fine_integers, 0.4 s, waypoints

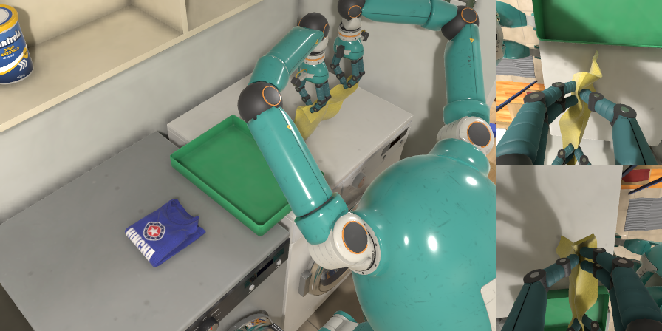R 468 -218 178, -7 -4 -100, -99 -10 7, 1, tips 0 -9 144, 12 9 146, -12 9 145. L 457 -65 178, -6 -4 -100, 99 9 -7, 2, tips 0 9 143, 12 -10 145, -12 -9 145. Base. Camera -213 726 1003, 53 -44 -72, -65 -76 -1
46811,-21782,17752,22720,-20619,-379,63,0,-887,14400,1151,901,14565,-1152,873,14545,45692,-6538,17764,-21023,-23065,1111,157,0,948,14334,1152,-988,14531,-1152,-850,14473,0,0,0

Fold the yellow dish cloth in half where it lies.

44603,-22226,18876,22000,-20116,-1415,0,0,418,13750,1152,-197,14066,-1152,-70,14096,43507,-6917,18906,-20488,-22511,2261,0,0,-267,13745,1151,-13,14179,-1152,-18,14157,18,-21,-4
